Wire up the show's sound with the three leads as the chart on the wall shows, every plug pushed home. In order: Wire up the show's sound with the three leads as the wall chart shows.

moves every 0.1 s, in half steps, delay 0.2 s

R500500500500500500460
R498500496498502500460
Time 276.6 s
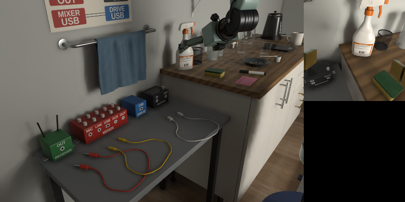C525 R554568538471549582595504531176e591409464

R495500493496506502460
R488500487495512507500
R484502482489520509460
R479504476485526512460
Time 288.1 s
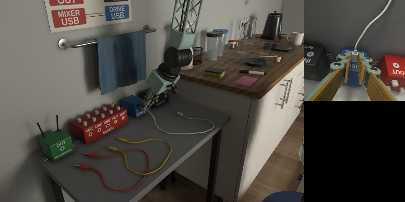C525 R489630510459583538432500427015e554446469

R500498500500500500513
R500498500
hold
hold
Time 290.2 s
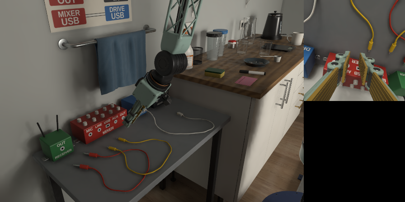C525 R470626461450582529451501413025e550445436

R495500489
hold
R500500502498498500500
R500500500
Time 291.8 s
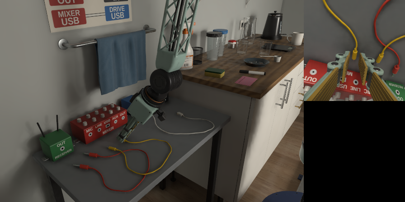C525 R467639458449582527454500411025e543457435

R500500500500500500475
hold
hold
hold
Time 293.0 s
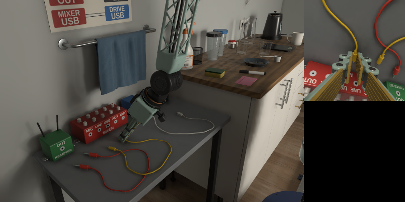C525 R467637459449581527454500411010e544455435

R528442537500508498500
R540454552500508498500
R555474572500510500500
R566490585500510500500
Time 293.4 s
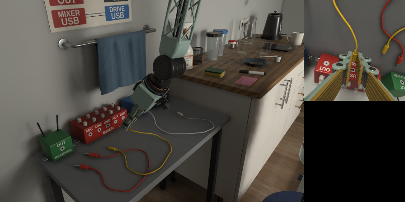C525 R473626466450582529450500413010e551444439

R571498592502510500500
R573500594502510498500
R575500592502512498500
R575500592502512498500
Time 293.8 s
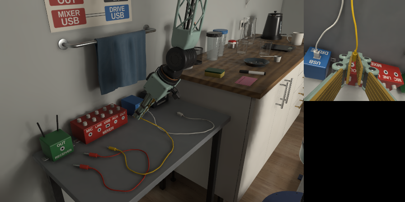C525 R487624484451582531445499417010e555440453

R573498592502510498500
R573498592502510498500
R575500592502512498500
R571502590502512500500
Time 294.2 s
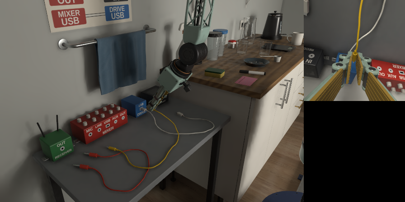C525 R502624502454582534439499421010e561438468

R564516587502512500500
R553532578502510498500
R529538559502508498500
R505532544
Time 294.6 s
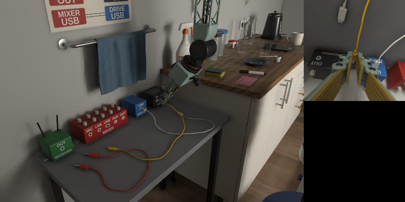C525 R515627520456582537434499425010e565440483

R489518529502504498500
R482508522
R487498512
hold
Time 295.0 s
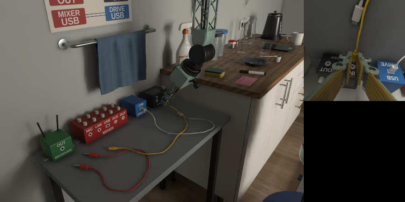C525 R515631527458582539432500427010e563444488

hold
hold
R500502500500500502500
R498500502
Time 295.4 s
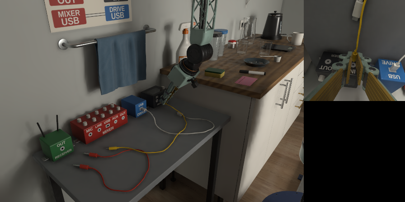C525 R514631528458582539432500427010e563444488

R494500505
R493500507
R491498507
R491498507
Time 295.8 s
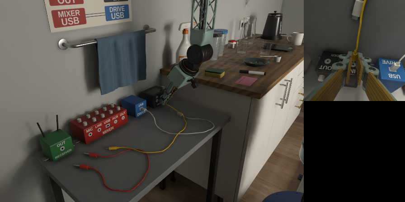C525 R513631529458582539432500427010e563445489

R493500507
R493502509
R493500509
R491498507
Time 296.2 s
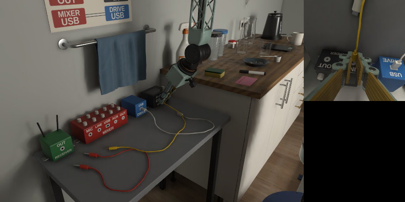C525 R511631530458582539432500427010e563445489

R489498509
R487498512
R489500509
R487500512
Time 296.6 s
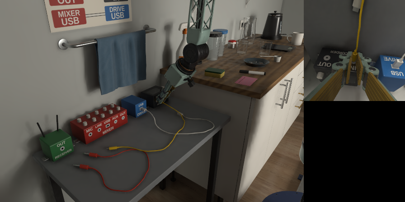C525 R510631531458582539432500427010e564445490

R485500514
R485500514
R489500509
R493498507
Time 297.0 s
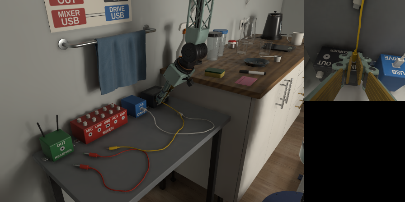C525 R509631532459583538432500427010e564445490

R494498503
R498498500
R500498498
R502498498
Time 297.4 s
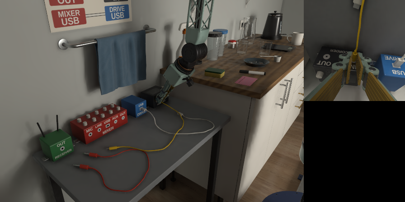C525 R509631532458582539432500427010e564445490

hold
hold
R502500498500500500515
hold
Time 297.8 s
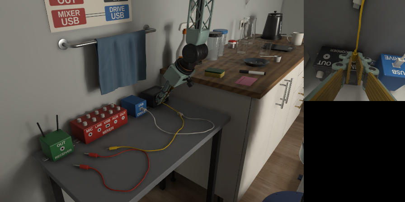C525 R509631532458582539432500427010e563445490

hold
hold
R502496500
R504488498
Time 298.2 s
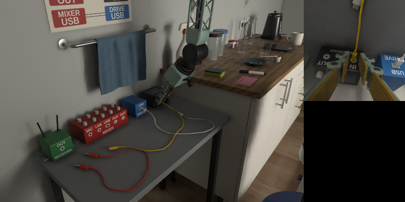C525 R509631532458582539432500427025e563446490

R505474491
R503460475500496500500
R493456457500490500500
R472472433500480498500
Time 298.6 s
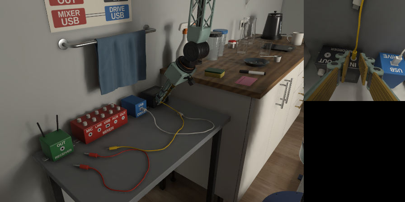C525 R510626530457582539433500426025e566441488

R452492413500472498500
R443504404500468500500
R440506402500468502500
R440506402498466502500
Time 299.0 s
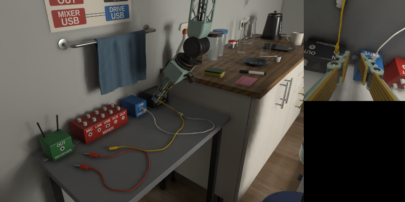C525 R502623514452582532446501416025e564438478

R440506402498466500500
R440504402496466500500
R438506402496466502500
R441504404496464502500
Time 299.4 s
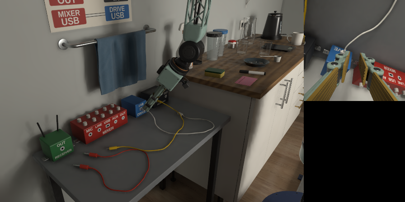C525 R490624494447582521466502406025e560439469

R440506402496464502500
R440504402496466502500
R440506402496466502500
R440506402498466502500
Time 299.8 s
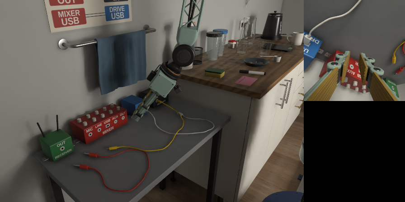C525 R478625474443582508488501401025e556442460

R441506406498466502500
R445504412496468502500
R453504423496472500500
R465502444496480500500
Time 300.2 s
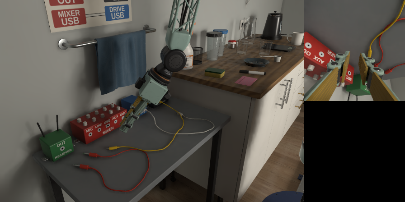C525 R466626454443582495510502401025e552445452

R480502466496486502500
R490502487
hold
hold
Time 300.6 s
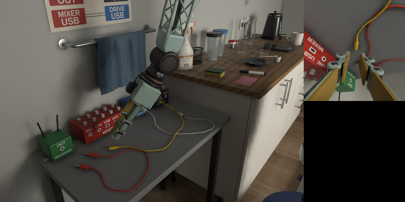C525 R461626446443582489520501402025e550447450

hold
R500506500
R498516498
R494532499
